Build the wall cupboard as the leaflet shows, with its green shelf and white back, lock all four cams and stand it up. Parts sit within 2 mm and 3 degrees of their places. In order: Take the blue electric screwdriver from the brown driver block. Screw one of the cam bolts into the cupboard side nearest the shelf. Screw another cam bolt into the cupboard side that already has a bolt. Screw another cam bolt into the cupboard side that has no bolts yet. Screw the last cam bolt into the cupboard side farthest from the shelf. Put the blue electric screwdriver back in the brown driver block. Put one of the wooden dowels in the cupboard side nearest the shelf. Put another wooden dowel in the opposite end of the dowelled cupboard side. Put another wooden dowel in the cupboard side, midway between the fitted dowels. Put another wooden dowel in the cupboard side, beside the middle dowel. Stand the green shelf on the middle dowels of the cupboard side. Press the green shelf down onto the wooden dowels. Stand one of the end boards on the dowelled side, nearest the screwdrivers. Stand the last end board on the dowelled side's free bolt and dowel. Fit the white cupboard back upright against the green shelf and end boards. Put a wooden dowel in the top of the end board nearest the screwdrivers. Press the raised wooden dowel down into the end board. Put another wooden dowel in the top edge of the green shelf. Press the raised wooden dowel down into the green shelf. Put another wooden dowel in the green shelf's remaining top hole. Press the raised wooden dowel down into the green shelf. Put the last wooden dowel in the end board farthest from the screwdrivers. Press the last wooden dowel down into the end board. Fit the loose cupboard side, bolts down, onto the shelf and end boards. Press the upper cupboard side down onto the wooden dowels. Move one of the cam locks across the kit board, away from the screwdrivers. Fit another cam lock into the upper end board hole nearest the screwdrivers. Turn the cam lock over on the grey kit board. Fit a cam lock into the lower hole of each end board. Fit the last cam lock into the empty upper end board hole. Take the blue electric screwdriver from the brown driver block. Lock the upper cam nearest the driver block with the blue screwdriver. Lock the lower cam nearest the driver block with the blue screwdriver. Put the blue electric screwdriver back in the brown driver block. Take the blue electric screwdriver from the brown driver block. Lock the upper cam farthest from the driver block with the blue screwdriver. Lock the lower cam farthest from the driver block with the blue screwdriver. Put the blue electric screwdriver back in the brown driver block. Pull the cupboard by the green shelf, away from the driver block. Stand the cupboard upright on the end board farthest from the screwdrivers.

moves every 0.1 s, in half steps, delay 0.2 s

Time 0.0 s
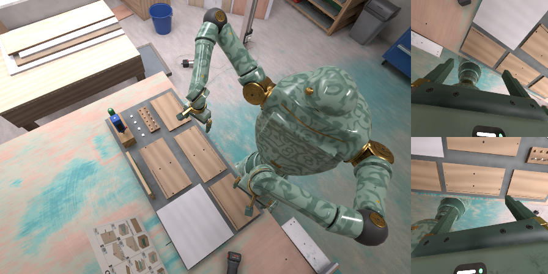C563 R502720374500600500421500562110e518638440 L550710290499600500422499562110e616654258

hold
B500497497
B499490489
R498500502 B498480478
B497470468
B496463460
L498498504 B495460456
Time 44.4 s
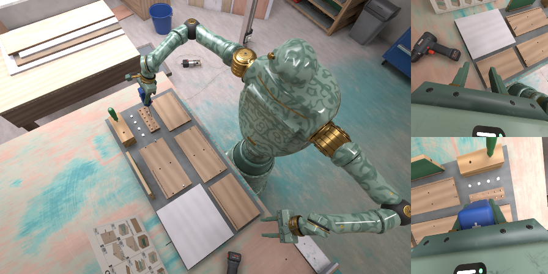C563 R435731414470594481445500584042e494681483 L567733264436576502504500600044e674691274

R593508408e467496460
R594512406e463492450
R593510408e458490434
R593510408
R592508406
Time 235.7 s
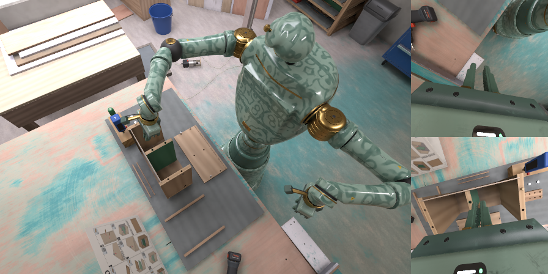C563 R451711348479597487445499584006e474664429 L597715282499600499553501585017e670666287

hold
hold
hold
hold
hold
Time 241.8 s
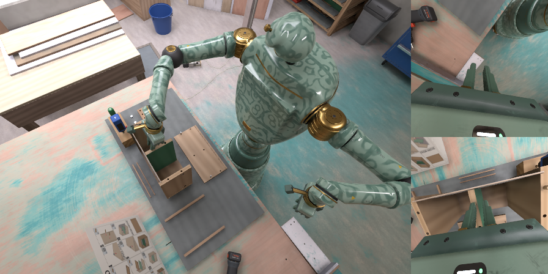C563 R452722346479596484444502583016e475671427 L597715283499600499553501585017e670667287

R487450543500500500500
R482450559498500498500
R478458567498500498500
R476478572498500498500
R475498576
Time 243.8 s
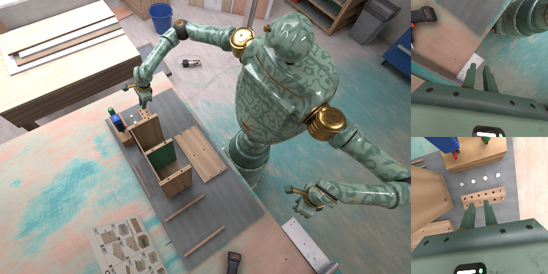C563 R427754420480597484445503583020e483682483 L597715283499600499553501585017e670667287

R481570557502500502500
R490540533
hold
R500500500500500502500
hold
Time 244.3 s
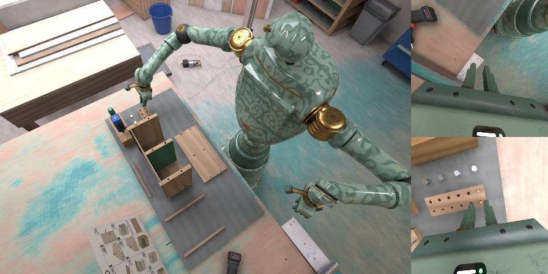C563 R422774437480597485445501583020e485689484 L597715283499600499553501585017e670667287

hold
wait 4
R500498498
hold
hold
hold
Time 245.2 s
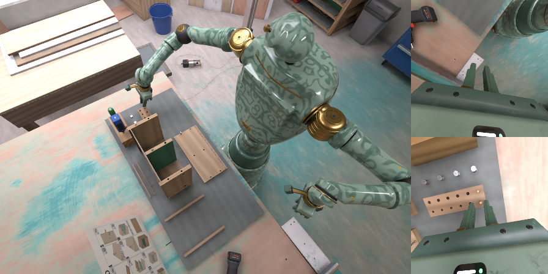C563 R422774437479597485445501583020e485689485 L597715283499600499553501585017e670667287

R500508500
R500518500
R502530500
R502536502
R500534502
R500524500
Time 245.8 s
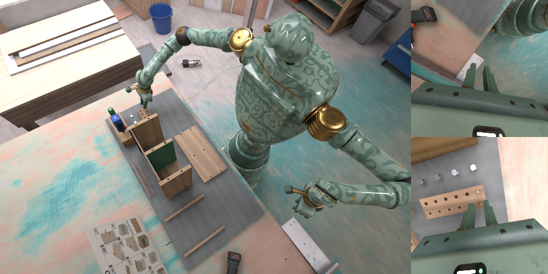C563 R422779436479597485445501583020e485690483 L597715282499600499553501585017e670667287

R500514500
R500508500
hold
hold
R500500500500502500480
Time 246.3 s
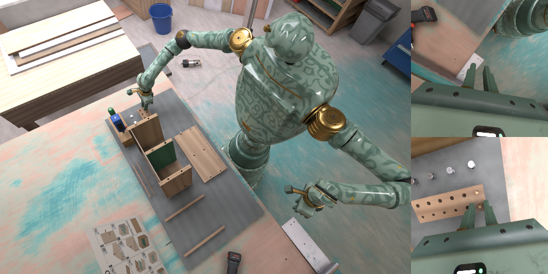C563 R422784436479597485445501583020e485694481 L597715283499600499553501585017e670667287

hold
hold
hold
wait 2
R502486500e498486506
R502474500e499480510
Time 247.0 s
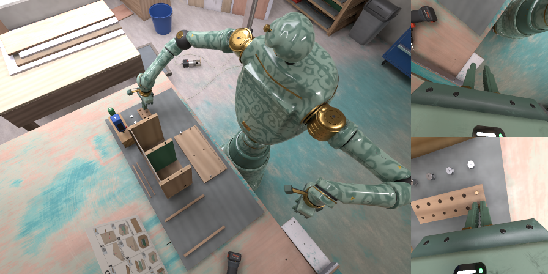C563 R422784436479597485445501584006e485694480 L597715283499600499553501585017e670667287

R502464500
R506456498
R525434482498498500500
R550416465
R575414445498498498500
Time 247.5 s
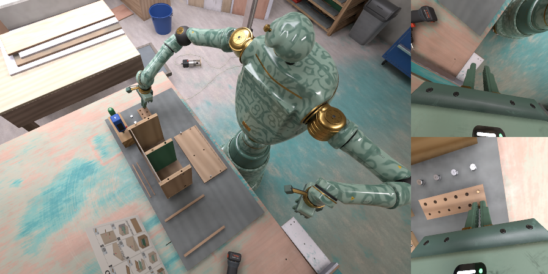C563 R422777436478597485445501584006e485689483 L597715283499600499553501585017e670666287

R588422431498498498500
R587428421
R585430415500498498500
R579430409
R574428405500498498500e469488452
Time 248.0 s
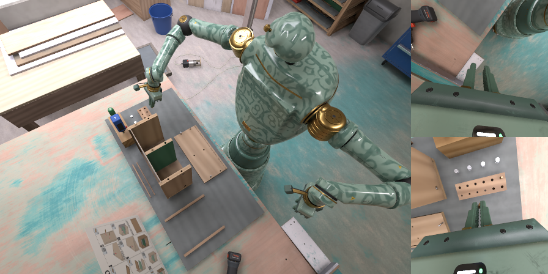C563 R441756422478596484444501583006e487681491 L597715283499600499553501585017e670666287

R566428400
R558428396
R551428389
R543430387
R535432386502502498500
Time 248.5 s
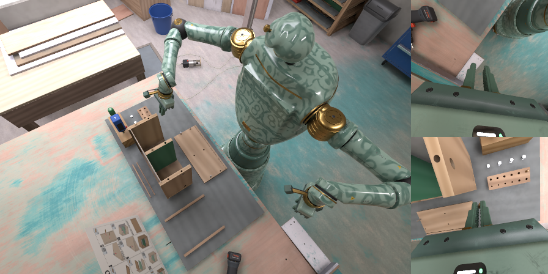C563 R459737397479596483443502582006e479678478 L597715283499600499553501585017e670667287

R529434384
R521438379500502500500
R511446383500502502500
R502460404
R494474432500500502500
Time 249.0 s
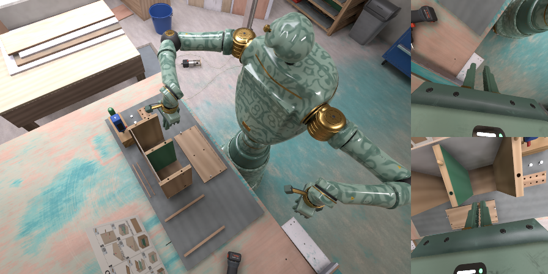C563 R467720367480597485444501583006e472670447 L597715282499600499553501585017e670667287

R494488466
hold
R498500502
hold
hold
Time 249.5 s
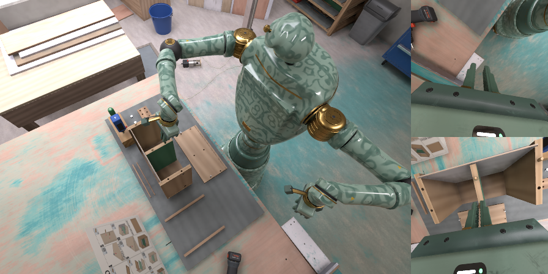C563 R467714351479597486445500583006e474666431 L597715282499600499553501585017e670667287

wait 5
R500500502
hold
hold
hold
R502504502500502500500
R502510502
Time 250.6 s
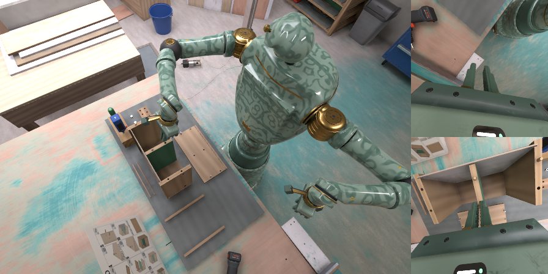C563 R467714352479597486445500583006e473667432 L597715282499600499553501585017e670667287

R502518504
R500524504
R500520504
R502514502
R502508500
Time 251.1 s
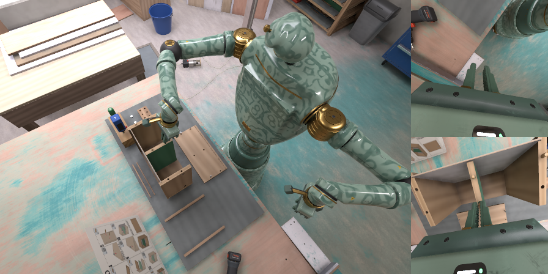C563 R467719352479597486446500584006e473668432 L597715282499600499553501585017e670667287

R500510500
hold
hold
hold
R500506500
R500502500
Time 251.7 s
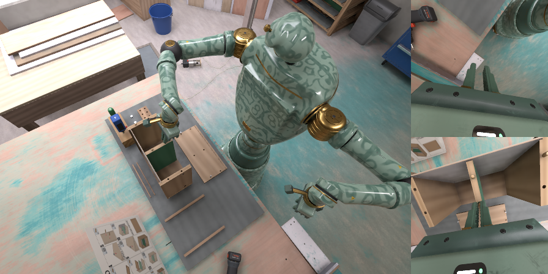C563 R467719352478597486446500584006e473669432 L597715283499600499553501585017e670667287

R502500502
hold
R504502502
R502506502
R502508502
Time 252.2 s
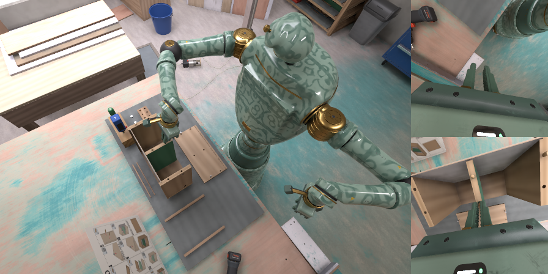C563 R467719352479597486446500584006e473669432 L597715282499600499553501585017e670667287

hold
hold
hold
hold
R500506500
R500502500
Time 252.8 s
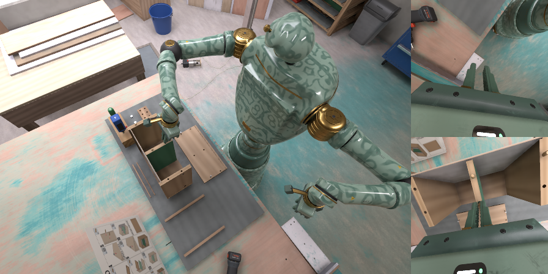C563 R467719352478596486446500584006e473669433 L597715282499600499553501585017e670667287

R498500500
R496498498
R496502498
R500506498
R500508500
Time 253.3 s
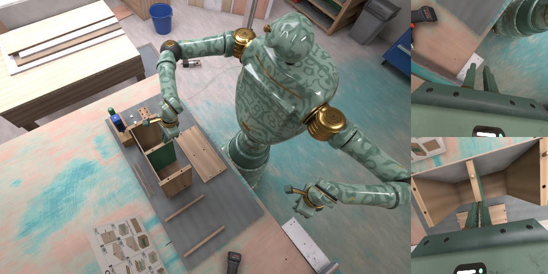C563 R467719352479597486446500584006e473669432 L597715282499600499553501585017e670667287

hold
R500510500
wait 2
R500506500
R500502500
R502500502
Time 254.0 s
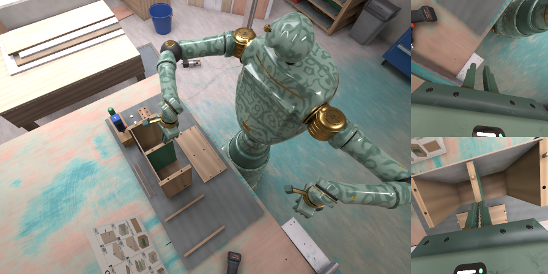C563 R467719352478597486446500584006e473669432 L597715283499600499553501585017e670667287

R502498504
R502502504
R500506504
R500508502
hold
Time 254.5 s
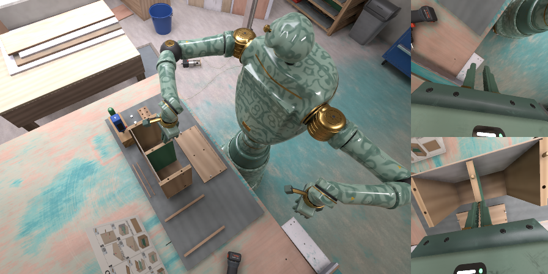C563 R467719352479597486446500584006e473669432 L597715282499600499553501585017e670667287

R500510502
hold
hold
R500506502
R502502502
R502500500
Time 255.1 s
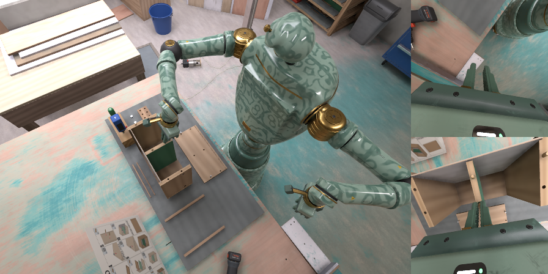C563 R467719352478597485446500584006e473669433 L597715282499600499553501585017e670667287

R502498496
R502502496
R502506498
R500506502
R500504502
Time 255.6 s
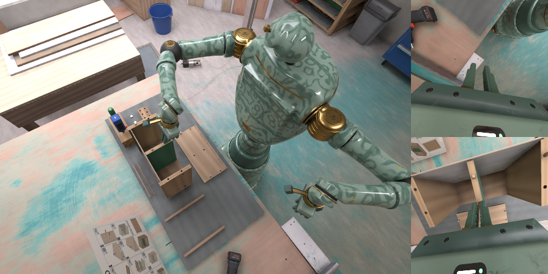C563 R467719352479597486446500584006e473669432 L597715282499600499553501585017e670667287

R502504502
hold
hold
hold
R502506502
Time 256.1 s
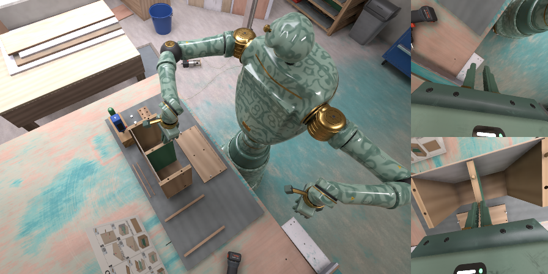C563 R467720352478597486446500584006e473670432 L597715282499600499553501585017e670667287

R502510502
R502512502
R502514502
hold
R502510502500500500515
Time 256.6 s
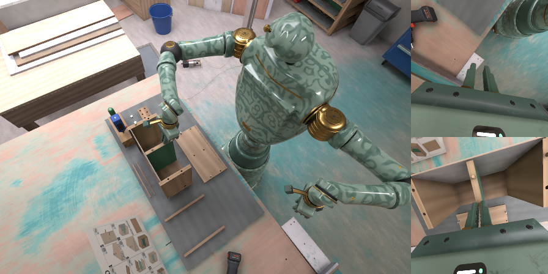C563 R467721352478597486446500584006e473670432 L597715282499600499553501585017e670667287

R502504500500500498510
R500498500
R500478500500500500500
R500470504
R497474510
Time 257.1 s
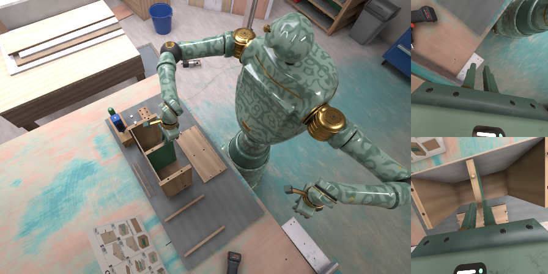C563 R467721352479597486446501584016e473670432 L597715282499600499553501585017e670667287

R489488517
R491504517
R495514510
R500520502
R500522500
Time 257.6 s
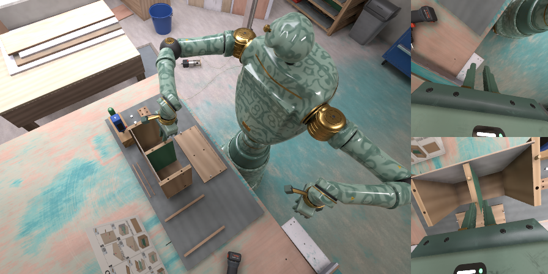C563 R465718355479597486446500584016e473668435 L597715283499600499553501585017e670667287

R500530500
R500536500
R500542500
R500546500
R500546500
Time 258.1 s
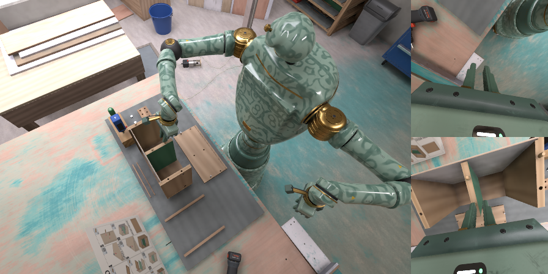C563 R465720355478596484446501584016e473670435 L598715283499600499553501585017e670667287

R498546502
hold
hold
hold
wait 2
R498542500
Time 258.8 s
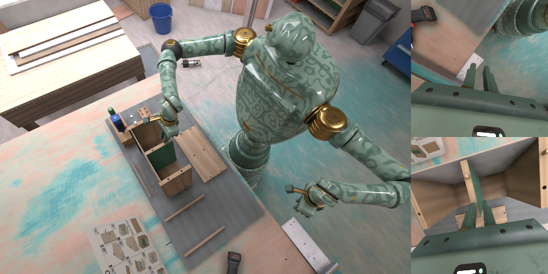C563 R466722355478596483445502584016e473672436 L598715283499600499553501585017e670667287

R496544500
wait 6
R494520500
R494500500
R496486498
R494472502
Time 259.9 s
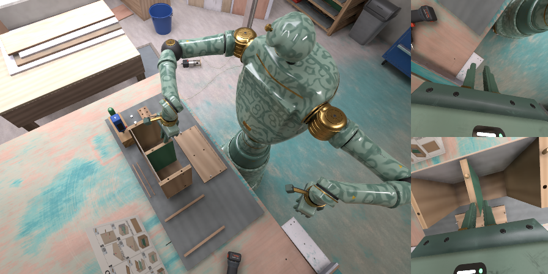C563 R466722355478596483445502584016e473672436 L598715283499600499553501585017e670667287

R482462529
R465460558
R449470581
R441484592
R440502594502500500500
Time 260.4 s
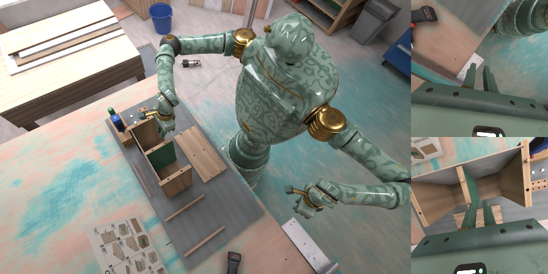C563 R462715360478597485446500584016e472667441 L597715282499600499553501585017e670667287

R441518592
R443532592
R443542590
R443554590
R443564588500500500504
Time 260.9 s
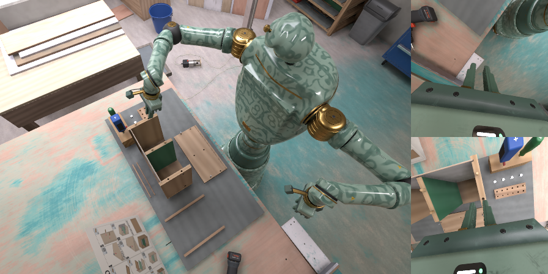C563 R446716384478597486445500584016e474670463 L597715282499600499553501585017e670667288

R447574583
R451582579
R453588577
R454592573
R454596571
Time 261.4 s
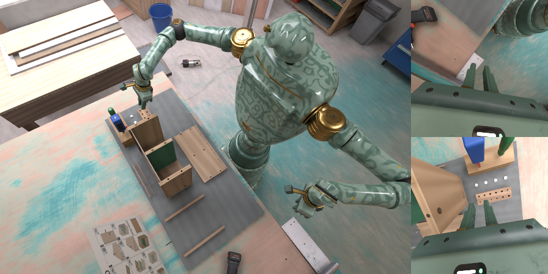C563 R432734407479597486445500584020e479677478 L597715283499600499553501585017e670667288

R456598569
R460600567
R464600560500498502500
R471586546
R480568531
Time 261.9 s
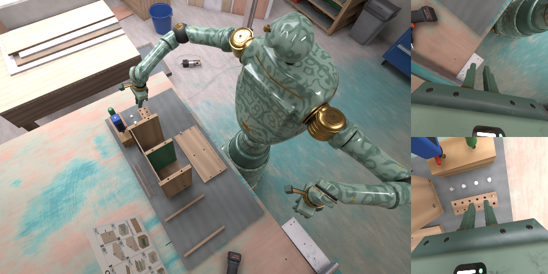C563 R420760425479597486445500584020e482686481 L597715283499600499553501585017e670667287

R491538517
hold
R500500498
hold
hold
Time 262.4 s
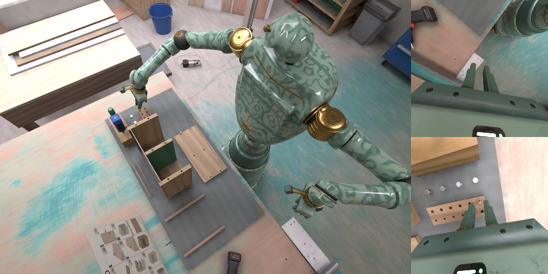C563 R416774433479597486445500583020e483692478 L597715283499600499553501585017e670667287

hold
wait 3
R500500498
hold
hold
hold
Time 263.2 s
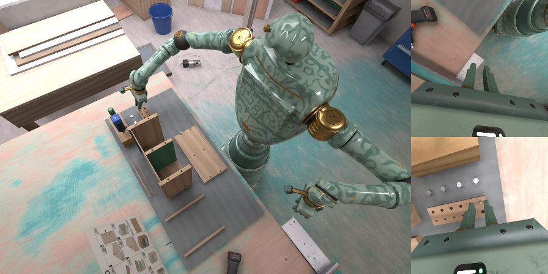C563 R415774432478597486445500583020e483692478 L597715283499600499553501585017e670667287

R502506500
R502516500498500498500
R502530500
R500538502
R500534502
R500524500
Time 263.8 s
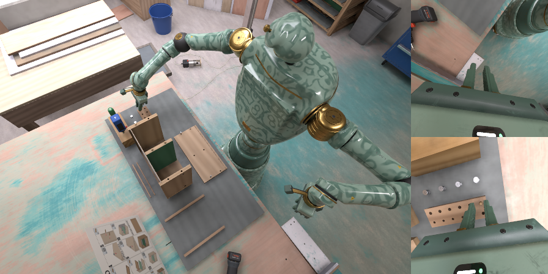C563 R416779432479597485445501583020e483694476 L597715283499600499553501585017e670667287

R500514500
R500508500
hold
hold
R502500500500500500480
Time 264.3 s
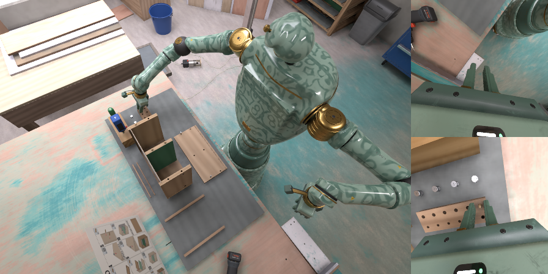C563 R416784432479597485445501583020e483698473 L597715282499600499553501585017e670667287

hold
hold
hold
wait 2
R500486500
R500474500
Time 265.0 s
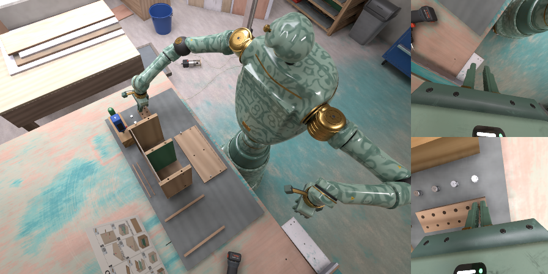C563 R416784432479597485445501583006e483698473 L597715283499600499553501585017e670667287

R500462500
R502454496
R511426475
R521398451500498500500e493450520
R530386434502496500500
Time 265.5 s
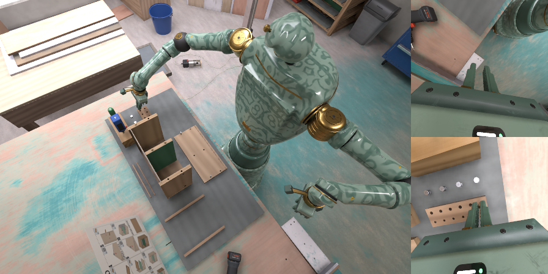C563 R416775432479597485445501583006e483694477 L597715283499600499553501585017e670667287

R532386426502496500500
R533390422502496500500
R533392420500494500500
R537398416500494500500
R538402407502494500500
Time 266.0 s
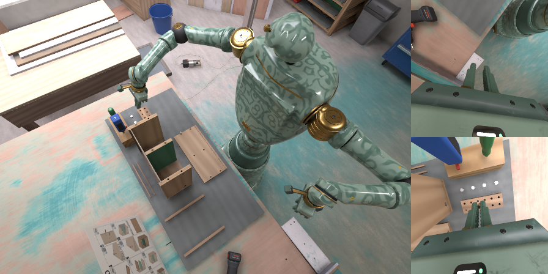C563 R423749416478596485443500582006e481683479 L597715282499600499553501585017e670666287

R542406403502494498500
R544410399502494498500
R546418399500494500500
R548426397500494500500e483460421
R552434393500494500500e487458411
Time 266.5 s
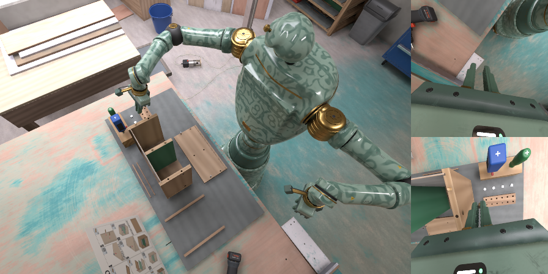C563 R434722389479597485438499578006e475675466 L597715282499600499553501585017e670666287

R551444391500494500500e494462408
R551458391498494500500
R553468391498492500500
R554482393498492500500
R552488393498494500500
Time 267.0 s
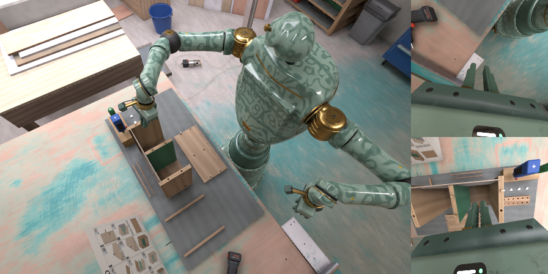C563 R447707361480597484434499575006e472665443 L597715282499600499553501585017e670666287

R552498395498494500500
R552504397498492500500
R550510401498492500500
R550514403498494500500
R548526407498494500500
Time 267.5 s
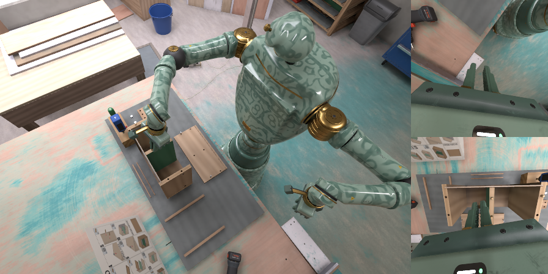C563 R461706333482597482429500570006e478663417 L597715282499600499553501585017e670666287

R543534415498494500500
R534534432496494500500
R523524452
R513514477498498500500
hold
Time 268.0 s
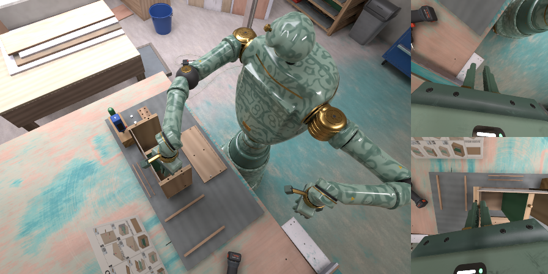C563 R472713312484597481425501566006e492666395 L597716282499600499553501585017e670666287

R498500500
hold
hold
hold
hold
hold
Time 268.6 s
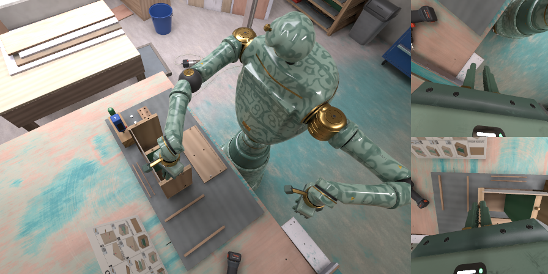C563 R473714310484597480425501566006e494667392 L597715282499600499553501585017e670666287

hold
hold
R500498502
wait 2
R502500502
hold
R500502502
R500508502
R502516502
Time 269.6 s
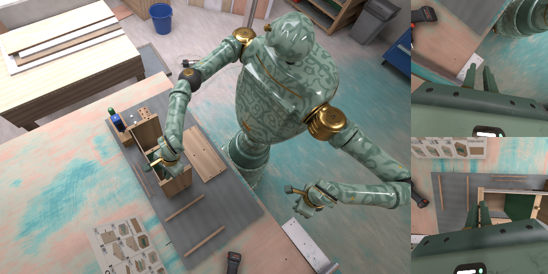C563 R473714310484597480425501566006e494667392 L597715282499600499553501585017e670666287

R504522504
R502522504
R500518502
R500510500
R502506500
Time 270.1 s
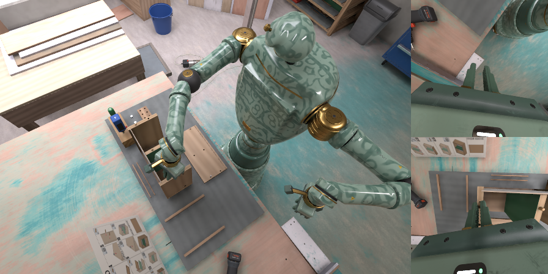C563 R473719311484597480425501566006e493669393 L597715282499600499553501585017e670666287

hold
hold
R500502502
hold
hold
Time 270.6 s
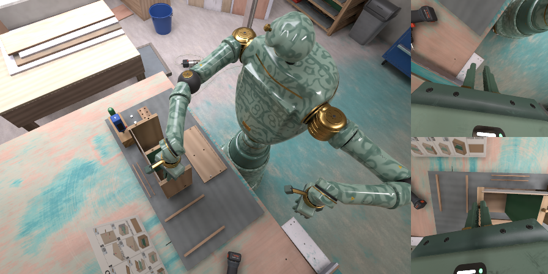C563 R473720310484597480425501566006e493670393 L597715282499600499553501585017e670666287

R500506502
R500508502
R500512502
R502514502
hold
